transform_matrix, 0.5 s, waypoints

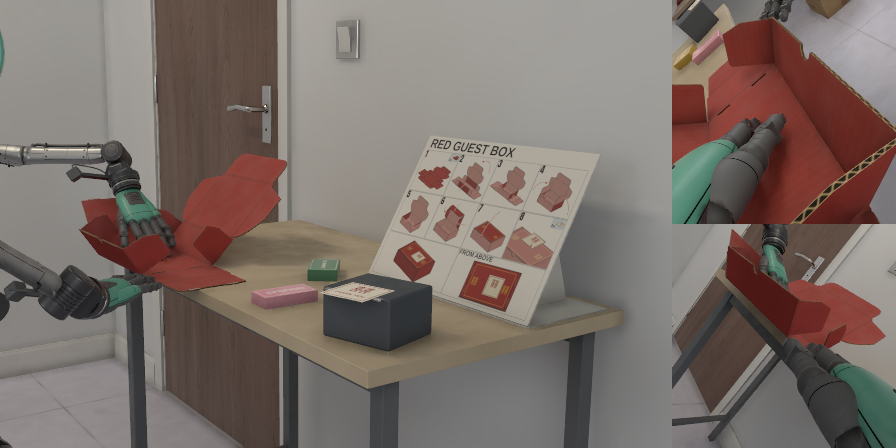R 290 -252 699, 37 35 -86, 64 57 51, 30, tips 55 104 74, 27 144 97, 5 154 102, -17 145 97, -40 123 85. L 461 74 744, 2 4 -100, 0 100 4, 29, tips 56 -104 74, 26 -143 96, 5 -153 102, -18 -145 98, -39 -122 85. Base. Camera -251 -1623 1146, 58 80 -18, 81 -59 1
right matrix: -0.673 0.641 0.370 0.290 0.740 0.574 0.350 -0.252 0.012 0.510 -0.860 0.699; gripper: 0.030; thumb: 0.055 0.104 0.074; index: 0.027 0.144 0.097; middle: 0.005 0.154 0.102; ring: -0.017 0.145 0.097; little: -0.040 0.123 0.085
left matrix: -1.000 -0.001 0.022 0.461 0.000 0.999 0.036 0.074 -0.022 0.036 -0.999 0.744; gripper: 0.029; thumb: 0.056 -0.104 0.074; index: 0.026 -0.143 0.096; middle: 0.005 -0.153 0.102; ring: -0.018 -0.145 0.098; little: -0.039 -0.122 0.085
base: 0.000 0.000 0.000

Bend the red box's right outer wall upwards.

right matrix: -0.667 0.644 0.375 0.304 0.745 0.576 0.337 -0.253 0.002 0.504 -0.864 0.665; gripper: 0.029; index: 0.027 0.143 0.097; ring: -0.018 0.145 0.097
left matrix: -1.000 0.002 0.005 0.458 0.003 0.994 0.108 0.078 -0.005 0.108 -0.994 0.732; gripper: 0.015; middle: 0.005 -0.134 0.119; ring: -0.018 -0.145 0.097; little: -0.039 -0.122 0.086
